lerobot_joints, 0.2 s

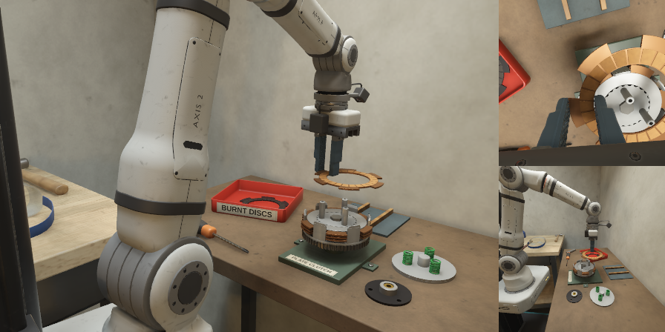R joints -13 8 107 0 64 11, 495 101 155, 0 1 -100, 3 -100 -1, 26. Torso joints 392. Camera -158 -445 384, 61 75 -26, 78 -63 2
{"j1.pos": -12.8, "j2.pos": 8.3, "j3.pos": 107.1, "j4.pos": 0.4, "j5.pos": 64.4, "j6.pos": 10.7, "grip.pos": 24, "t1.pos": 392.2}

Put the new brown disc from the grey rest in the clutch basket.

{"j1.pos": -12.3, "j2.pos": 3.7, "j3.pos": 114.6, "j4.pos": 0.4, "j5.pos": 62.0, "j6.pos": 10.2, "grip.pos": 0, "t1.pos": 392.2}
